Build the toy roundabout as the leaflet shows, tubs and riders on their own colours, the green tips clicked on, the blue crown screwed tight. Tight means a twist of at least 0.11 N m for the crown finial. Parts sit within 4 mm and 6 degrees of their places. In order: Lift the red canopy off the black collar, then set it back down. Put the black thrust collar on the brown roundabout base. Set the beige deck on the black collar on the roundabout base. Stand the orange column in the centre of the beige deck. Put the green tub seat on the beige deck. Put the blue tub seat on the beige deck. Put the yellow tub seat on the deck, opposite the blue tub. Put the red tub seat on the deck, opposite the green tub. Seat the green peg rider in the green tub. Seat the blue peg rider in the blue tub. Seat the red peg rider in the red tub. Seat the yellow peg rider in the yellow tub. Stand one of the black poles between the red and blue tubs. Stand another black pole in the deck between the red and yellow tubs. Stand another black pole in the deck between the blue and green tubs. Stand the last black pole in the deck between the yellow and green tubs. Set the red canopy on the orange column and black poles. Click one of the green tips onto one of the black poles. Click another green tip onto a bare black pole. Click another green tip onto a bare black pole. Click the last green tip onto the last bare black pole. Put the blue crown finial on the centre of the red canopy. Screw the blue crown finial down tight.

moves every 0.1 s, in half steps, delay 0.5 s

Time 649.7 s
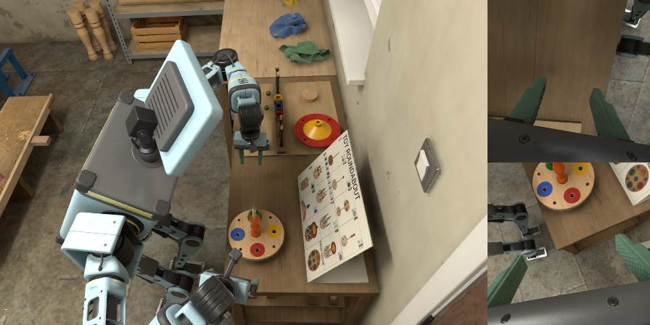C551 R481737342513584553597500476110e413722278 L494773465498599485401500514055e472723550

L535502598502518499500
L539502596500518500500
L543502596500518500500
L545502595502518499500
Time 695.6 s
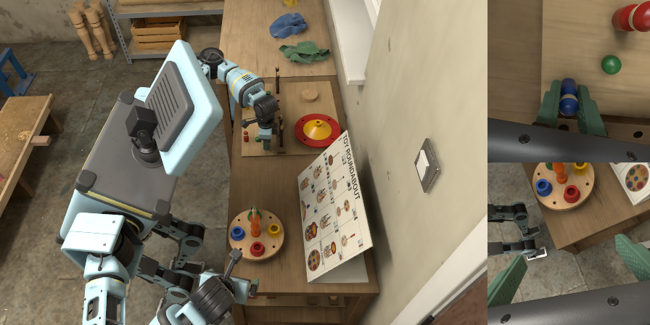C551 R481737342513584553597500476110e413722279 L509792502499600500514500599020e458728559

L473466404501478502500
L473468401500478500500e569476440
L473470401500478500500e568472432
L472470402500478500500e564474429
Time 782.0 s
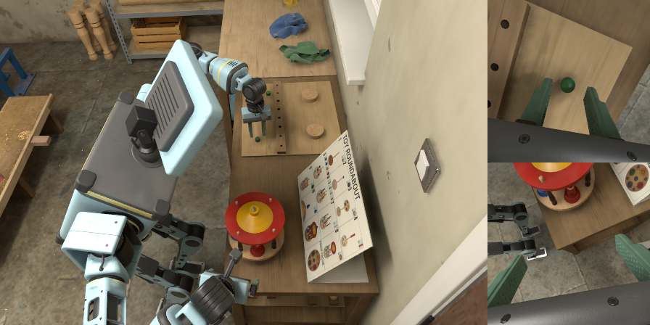C551 R481737342513584552597500476110e414723279 L501787513502598483401500488040e437726567

hold
hold
L500502500500500500460
hold
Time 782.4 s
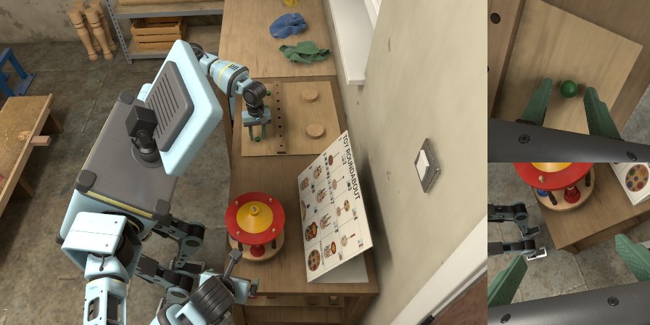C551 R481737342513584552597500476110e414723279 L501793513502598483401500488040e437727567

hold
hold
hold
hold
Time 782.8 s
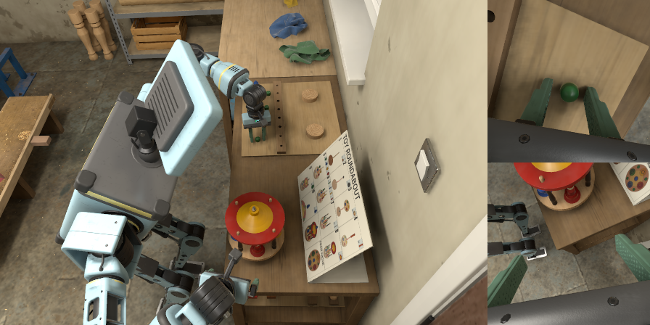C551 R481737342513584553597500476110e414723279 L501795513502598483401500488040e438727567

R500486512498500501460 L498482497
R500474526494500501460 L500460488501502502500
R502482553486500504460 L506444464500508500500
R503500576477500505460 L507440436500512500500
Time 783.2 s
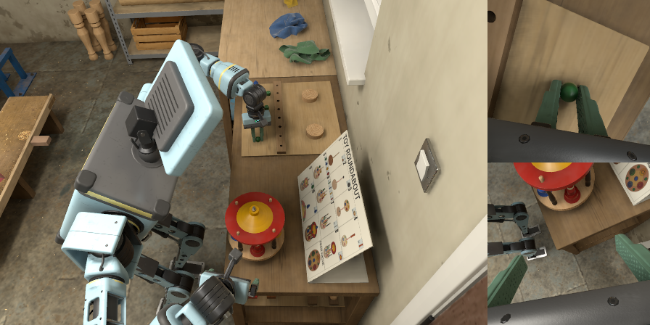C551 R481737342513584553597500476110e414723279 L501796513503598483401500488021e438727567

R502514591474500507460 L507444418500518500500e567508479
R501522592472500508460 L508450408498524501500e581504471
R501528592471500506460e603466563 L511454404498524501500e589504461
R500534590471500506463 L508458403500524500500e588504457
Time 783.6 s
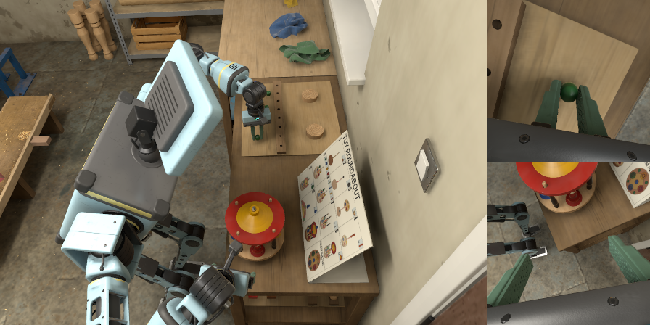C551 R481734345513585551597500475094e417722279 L501791512502599483401500488021e438727567

R501540584474500507500 L508460400500524500500e590500448
R501546573475500506500 L508460400500524500500e592498436
R500544549483500503500 L510460402500524500500e586490430
R500536526494498501500 L508460400498524501500
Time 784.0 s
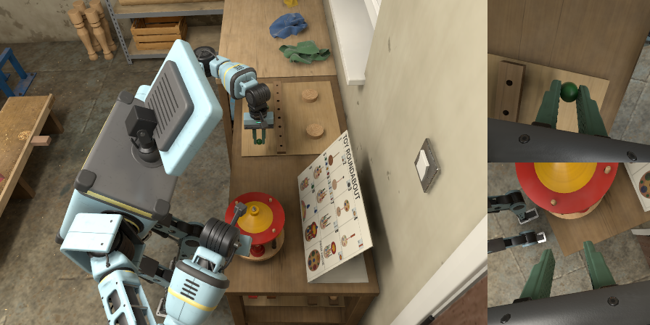C551 R482737366507595531597501475030e438717287 L503778492499598483400500504021e451728562

R498522508 L508460400497524499500
R499508503500500500500 L508460400499526498500
L510460402500526500500
L510462402500524500500e554476405
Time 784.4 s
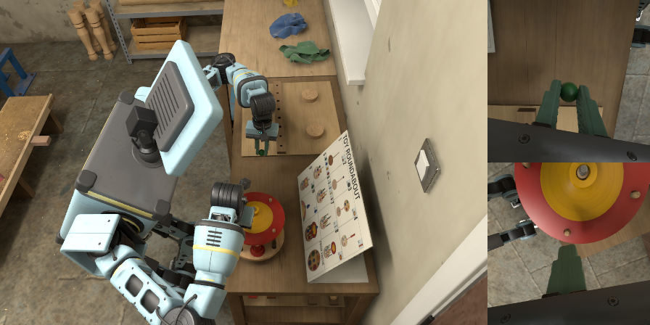C551 R482745382503599513597501475000e459711304 L504769473496599484402500520021e471728550

L508464400499524498500e544470404
L508466400497524499500
L510474402498520501500
L509486412500516500500
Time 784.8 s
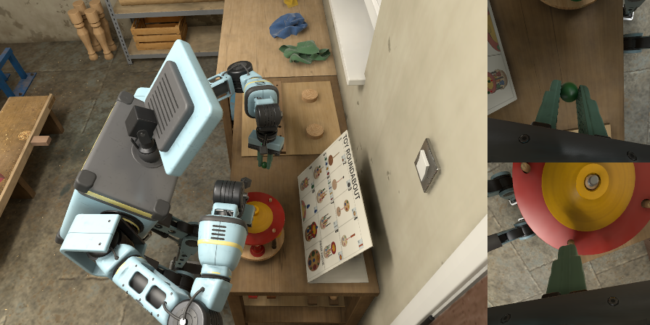C551 R482750386502600510597501475000e463712308 L506759448493599485409500541021e488725532

L507502436499510498500
L504516462
R500500500 L501516483
hold
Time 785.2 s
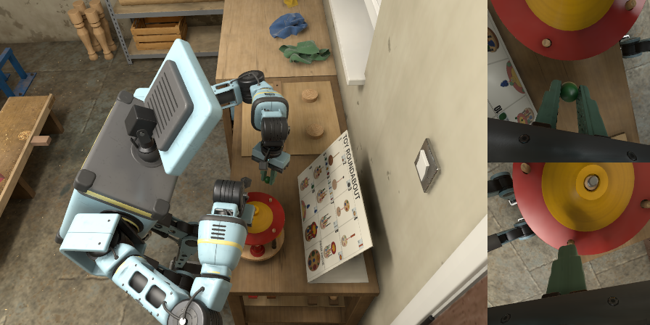C551 R482750386502599510597501475000e462712308 L508752426490598486418499557021e498720510

hold
hold
R503510501 L499506503502500499500
R504520500 L501514502501500497500
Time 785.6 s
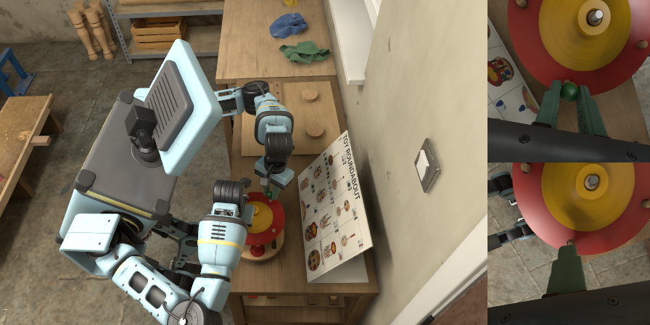C551 R482750386502599510597501475000e462712308 L509753414489598486421500562021e501719495

R503522501 L500514500
R500518500 L500512500
R500516500 L500512500
R500516500 L500514500
R500516500 L501516502e500502504
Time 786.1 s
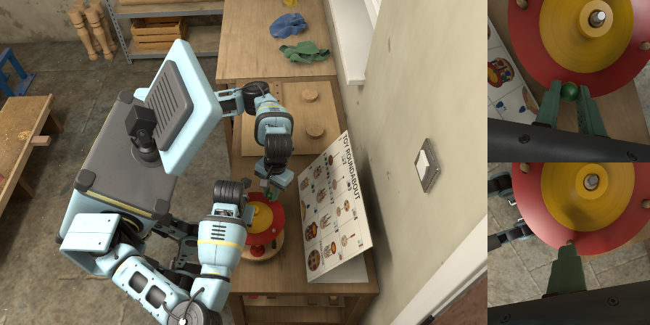C551 R482750385502599510597501475000e462712307 L509753414489598486421500561021e501720495

R502516499 L501520502
R502518499 L500524500
R502522499 L502526499
L503522501
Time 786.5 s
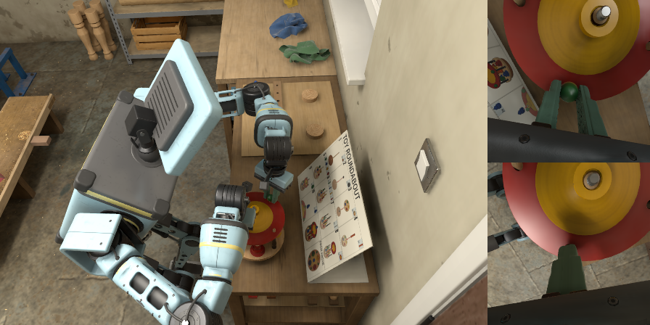C551 R483755385502599510597501475000e463715307 L509756414490599486421501561021e501722496

L501520502
R503516501 L503514501503500501500
R503508501 L503508501
R502498499 L503504501
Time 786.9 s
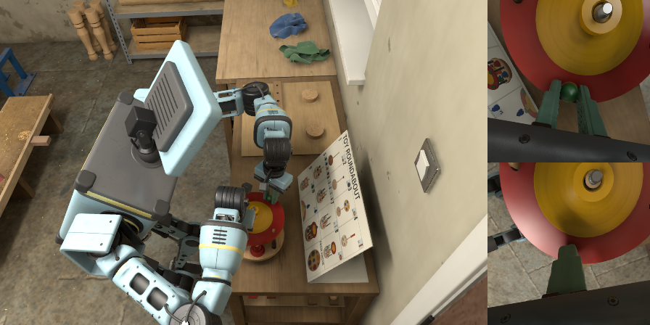C551 R483756386503599510597500475000e463716307 L509758414491599486421501561021e501722496

R500486500 L498500501500498500500
R500472500 L492500505500486500500
R500466500 L484500512500470500500
R501478502 L476500518500456500500
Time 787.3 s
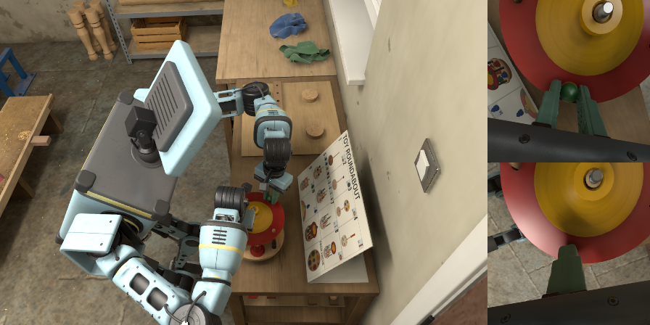C551 R483756385502599510597500475000e463716307 L509758414491599486421501561021e501722496

R499492503 L467500518500446500500
L458500517501438502500e493486523
L454502513501430502500e494482520
L449502506500424500500e496482509
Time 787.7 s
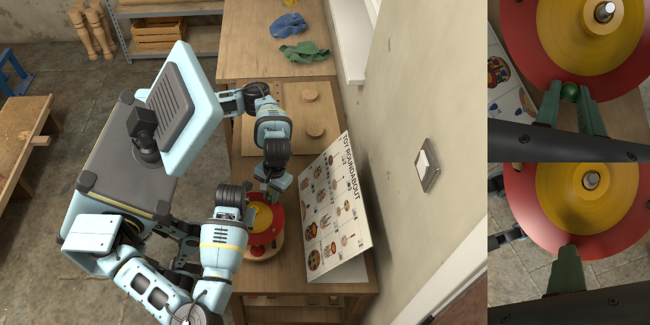C551 R483753385502599510597501475000e463715307 L508758414491599486419501558021e501722497

L445502499501422502500e500478496
L447500491501424502500e502474477
L453502485501426502500
L460502481500432500500
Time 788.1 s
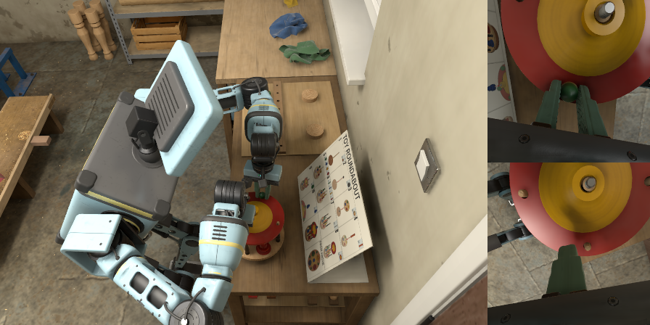C551 R483750386502599510597501475000e463713308 L501758418497599483402501521021e500721503

L466502479500440500500
L476502480498452501500
L483502485499466503500
L494502494501486502500
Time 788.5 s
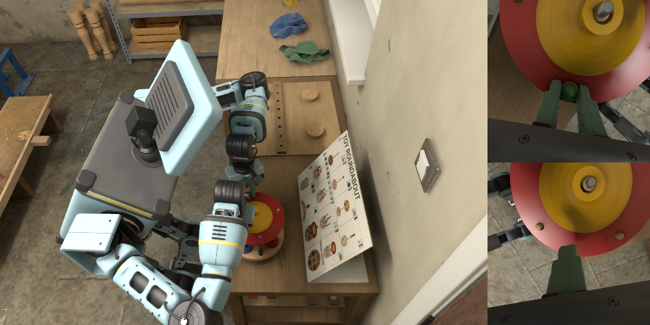C551 R483750386502599510597501475000e463713308 L490758418507598484407501464021e500716502

L501502502500504500500
hold
hold
hold
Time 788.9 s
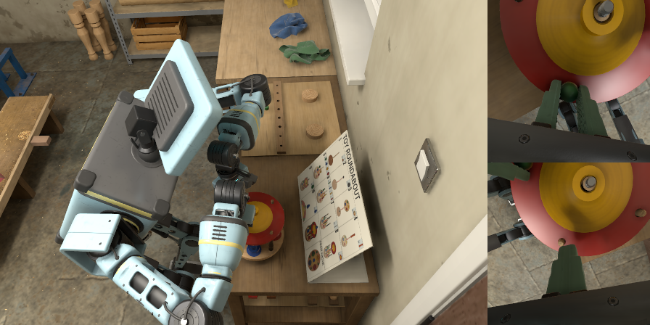C551 R483750386502599510597501475000e463713308 L482758414514598488432501427021e501712493

L501500502500500500519
hold
hold
hold
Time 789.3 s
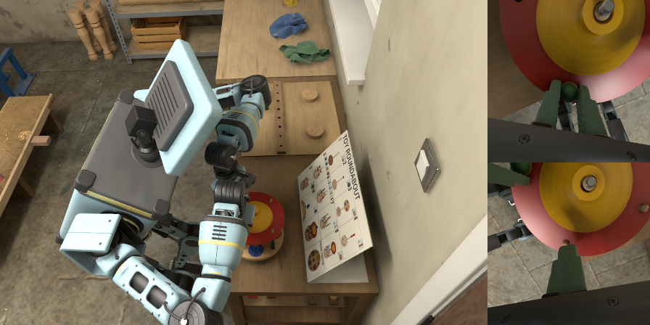C551 R483750386502599510597501475000e463713308 L482758413514598489435501424021e501711492

L500498500
L502482499
L501466502
L503460512500502500500
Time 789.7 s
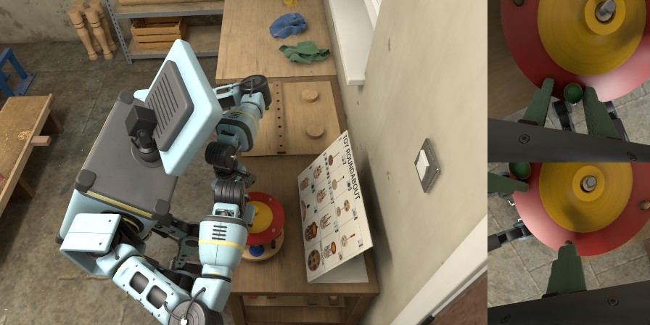C551 R483750386502599510597501475000e463713308 L482758414514598489435501424040e501711492

L504462528500504500500
L510478557500510500500
R500500500 L511496582500518500500e483512593
L514510598501524502500e475526610
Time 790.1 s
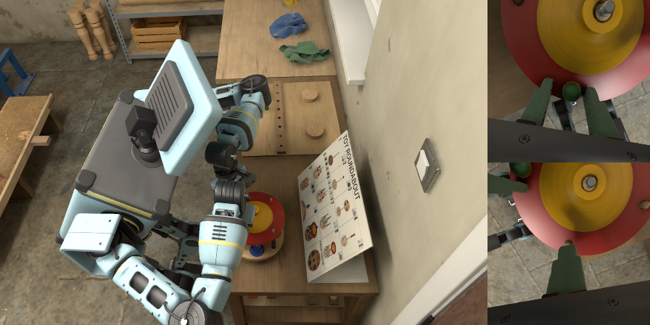C551 R483750386502599510597501475000e463713308 L482757414514598489435501424040e500711492

L513516600500532500500e463534615
L513522600500536500500e453538617
L513524600501534502500e442542614
L513526600501534502500e431538605
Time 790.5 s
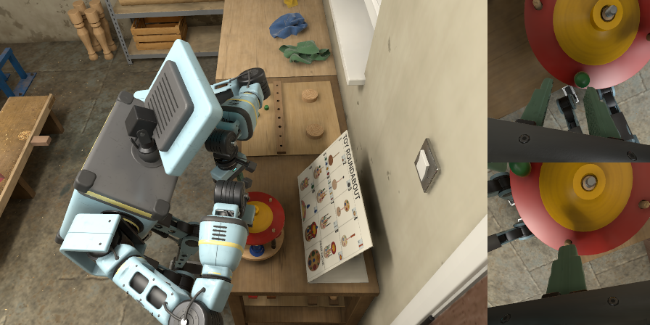C551 R483750385502599510597501475000e463713308 L483749420514598488432501427040e499708500

L512528599502536499500e420532602
L512526599502536499500
L513524600501536502500
L513526600501536502500
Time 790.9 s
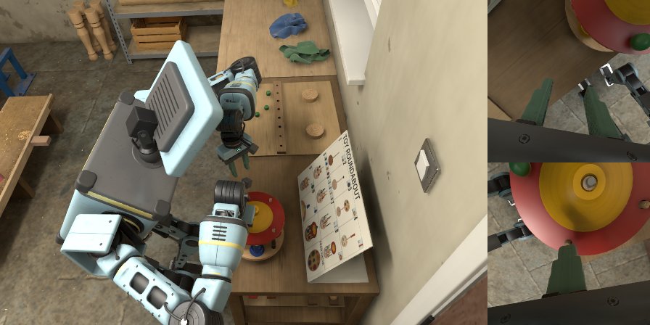C551 R483750386502599510597501475000e463713308 L486752442510598485417500444040e491715525

L513526600500536500500
L512524599500536500500
L515524599502536499500
L515524599502536499500
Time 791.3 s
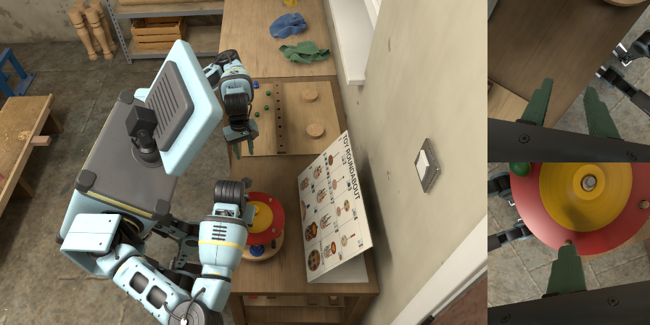C551 R483750386502599510597501475000e463713308 L489758464506598483405500468040e474723548

L513524600500536500500
L513524600500536500500
L513526600502536499500
L513526600502536499500
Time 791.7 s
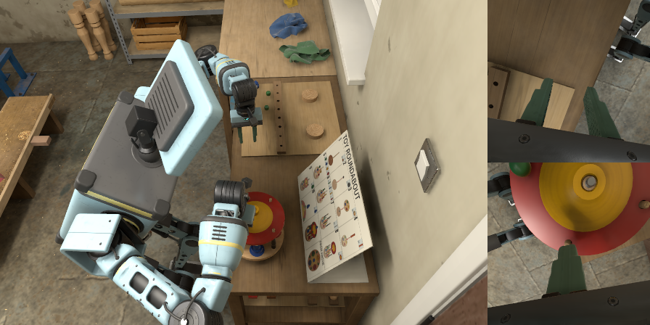C551 R483750386502599510597501475000e463713308 L492763484501598482400500491040e453726562

L515526599500536500500
L515528599500536500500
L515532599502534499500e490504504
L513538593502528499500e495506503
